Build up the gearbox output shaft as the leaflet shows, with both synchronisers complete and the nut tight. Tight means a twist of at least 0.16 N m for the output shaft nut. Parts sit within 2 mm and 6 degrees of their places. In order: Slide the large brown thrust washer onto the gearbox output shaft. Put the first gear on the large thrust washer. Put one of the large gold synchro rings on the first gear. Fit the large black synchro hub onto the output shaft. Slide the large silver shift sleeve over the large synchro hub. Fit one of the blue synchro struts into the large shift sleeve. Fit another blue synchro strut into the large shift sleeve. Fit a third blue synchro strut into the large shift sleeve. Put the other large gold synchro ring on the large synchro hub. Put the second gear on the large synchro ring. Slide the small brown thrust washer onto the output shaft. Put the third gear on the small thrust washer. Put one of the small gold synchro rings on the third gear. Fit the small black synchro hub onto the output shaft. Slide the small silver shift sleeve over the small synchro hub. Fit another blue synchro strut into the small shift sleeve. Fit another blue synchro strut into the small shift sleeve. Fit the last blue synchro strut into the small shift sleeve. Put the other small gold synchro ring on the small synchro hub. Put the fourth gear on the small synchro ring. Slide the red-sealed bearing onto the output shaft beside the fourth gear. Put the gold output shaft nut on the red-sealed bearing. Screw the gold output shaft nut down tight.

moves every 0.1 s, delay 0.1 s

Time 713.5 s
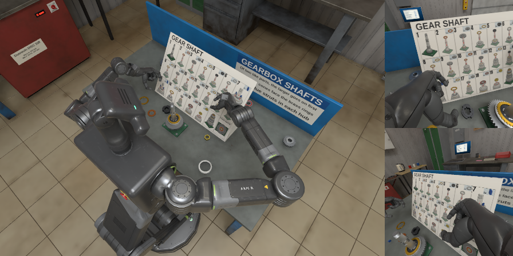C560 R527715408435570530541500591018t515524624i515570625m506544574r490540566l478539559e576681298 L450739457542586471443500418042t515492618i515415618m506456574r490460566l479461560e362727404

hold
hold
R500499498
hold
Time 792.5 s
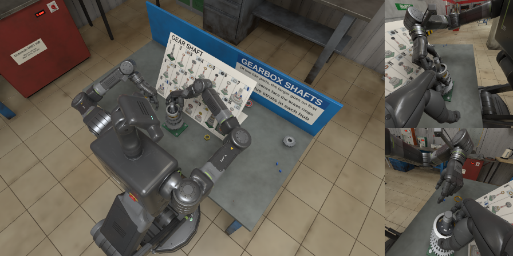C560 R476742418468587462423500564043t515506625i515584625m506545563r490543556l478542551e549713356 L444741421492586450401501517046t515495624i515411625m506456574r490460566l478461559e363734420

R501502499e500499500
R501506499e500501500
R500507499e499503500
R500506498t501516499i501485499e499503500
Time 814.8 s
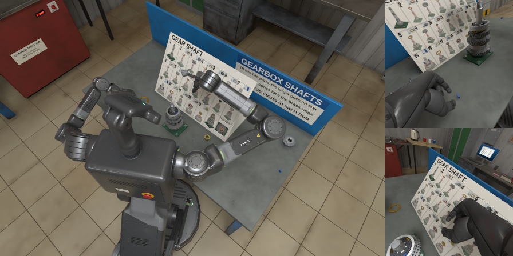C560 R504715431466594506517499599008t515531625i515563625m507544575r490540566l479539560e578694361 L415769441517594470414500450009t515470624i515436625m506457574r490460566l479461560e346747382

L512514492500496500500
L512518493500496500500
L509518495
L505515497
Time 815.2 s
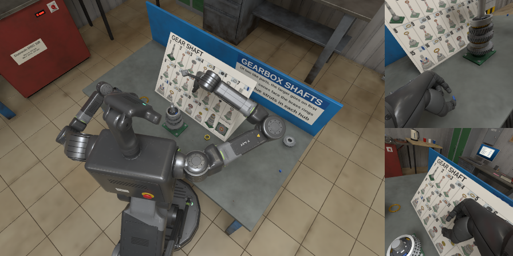C560 R504715431466594506517499599008t515531625i515563625m507544575r490540566l479539560e578694361 L420776438518594471416500446009t515470624i515436625m506457574r490460566l479461560e348751379

L501510499
L500507499
hold
hold
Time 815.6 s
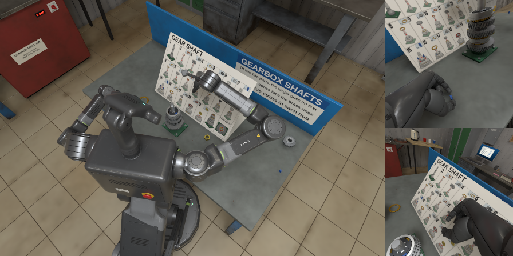C560 R504715431466594506517499599008t515531625i515563625m507544575r490540566l479539560e578694361 L420779438518594471416500446009t515470624i515436625m506457574r490460566l479461560e348752378

hold
Lt500495500i501504500
hold
Li500504500
Lt500496500i500504500
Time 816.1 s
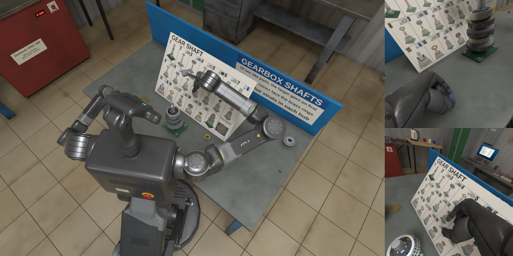C560 R504715431466594506517499599008t515531625i515563625m507544575r490540566l479539560e578694361 L420779438518594471416500446002t515466624i516439625m506457574r490460566l479461560e348752378

Lt500496500i500504500
Lt500499500i500501500
Lt501496498i501505498m500500498r500500498l500500499
Lt500495498m500500497r500500497l500500497
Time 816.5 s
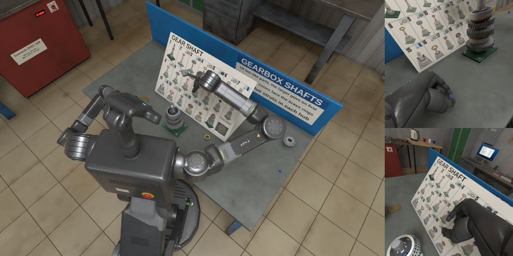C560 R504715431466594506517499599008t515531625i515563625m507544575r490540566l479539560e578694361 L420779438518594471416500446001t515465624i516441625m506457574r490460566l479461560e348752378

Lt500493498i501506498m500500497
Lm500500497r500500497l501500497
Lm500500497r500500497
Lm500500497r500500497l501499498
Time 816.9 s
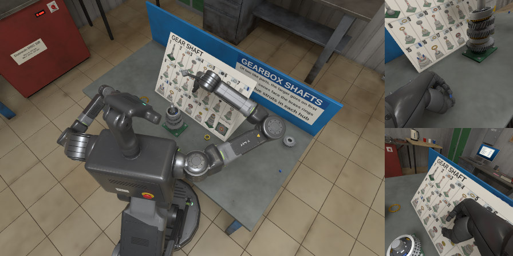C560 R504715431466594506517499599008t515531625i515563625m507544575r490540566l479539560e578694361 L420779438518594471416500446000t515464624i516441625m506456570r490460562l479461556e348752378

Lm500500497r500499498l500499498
hold
L500497499
L500494499m500500499r499499499
L500489499
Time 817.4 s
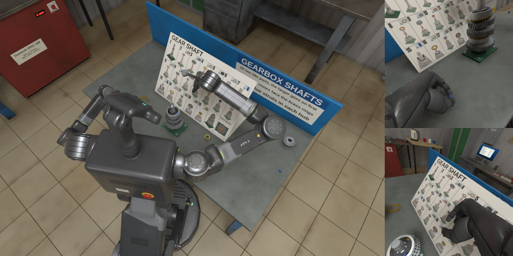C560 R504715431466594506517499599008t515531625i515563625m507544575r490540566l479539560e578694361 L420779438518594471416500446000t515464624i516441625m506456567r490459560l479460554e348751378

L502485499500499500500
L505482497500497500500
L508481495500493500500
L514479491500487500500
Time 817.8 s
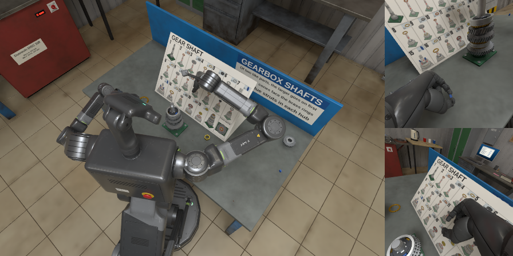C560 R504715431466594506517499599008t515531625i515563625m507544575r490540566l479539560e578694361 L421773437519594472418500443000t515464624i516441625m507456567r490458559l479460554e347750379

L521477487500481500500
L527473483500477500500t502494499e508509498
L532471481500474500500e517512503
L534469480500472500500e526513511
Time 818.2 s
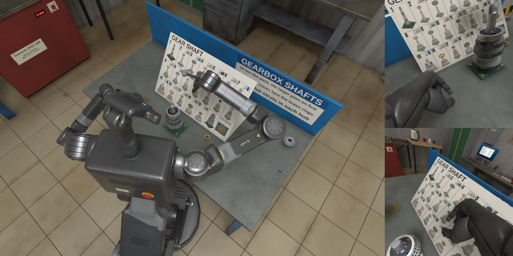C560 R504715431466594506517499599008t515531625i515563625m507544575r490540566l479539560e578694361 L430763433526594478436500423000t515464624i516441625m507456567r490458559l479460554e350753379

L535468480500471500500
R500500499 L535468480500471500500
L534469481500472500500
L530472482500474499500e552495534
